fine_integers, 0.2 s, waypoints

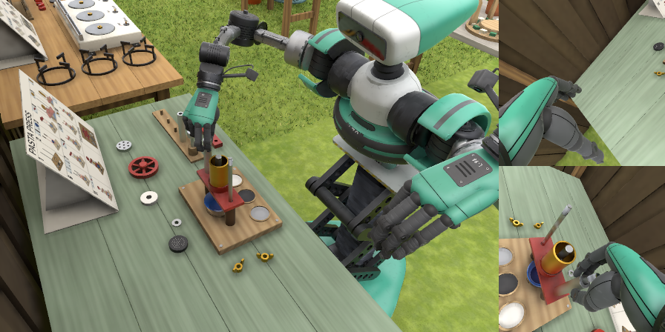R 509 -154 966, 2 0 -100, 72 69 1, 18, tips 14 29 124, 24 62 126, 7 64 125, -10 43 56, -22 42 51. L 459 398 1185, 0 0 -100, -95 30 0, 96, tips 15 12 123, 21 -106 124, 4 -106 125, -13 -107 122, -28 -104 102. Base. Camera 836 561 1592, -40 -63 -67, -86 51 3
50906,-15377,96576,12322,28712,109,1819,1450,2932,12448,2380,6151,12574,657,6351,12540,-993,4300,5564,-2192,4197,5053,45907,39781,118491,18549,-25328,22,9600,1507,1202,12308,2108,-10567,12423,399,-10621,12530,-1253,-10690,12154,-2813,-10438,10222,0,0,0

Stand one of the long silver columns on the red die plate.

50905,-15359,96684,12209,28766,90,3027,1450,2332,12448,2380,7051,12574,657,7051,12540,-993,4200,5764,-2090,4020,5216,45949,39791,118536,18576,-25380,-62,9600,1506,1202,12308,2108,-10567,12423,399,-10621,12530,-1253,-10690,12154,-2813,-10438,10222,4,37,0
